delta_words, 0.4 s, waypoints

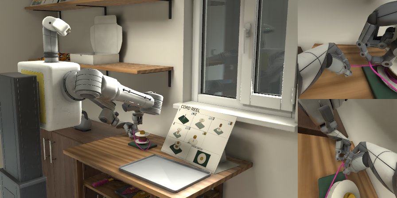R -83 590 2069, 0 100 -1, -5 1 100, 0, tips 19 47 124, 20 58 125, 7 48 68, -12 47 60. L -94 657 2122, 53 73 -43, -63 0 -78, 0, tips 19 -44 123, 20 -56 124, 7 -49 68, -11 -47 60. Base. Camera 673, 0 19 98, 100 1 0

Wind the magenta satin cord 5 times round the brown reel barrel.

R right 2 up 1 cw 1t502516491i502484491m500500500r500499500 L right 0t502485492i503514491m500500500r500501500 B500500500
